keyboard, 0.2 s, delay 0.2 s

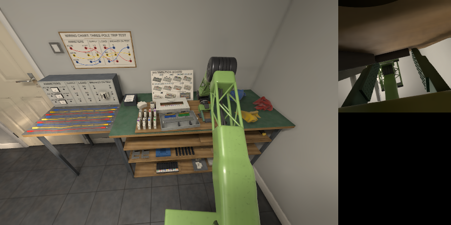R 317 670 739, 10 50 -86, 99 0 11, 63. Base. Head 3 38. Camera 694, 0 62 78, 100 0 0

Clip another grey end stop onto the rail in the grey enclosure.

> x27
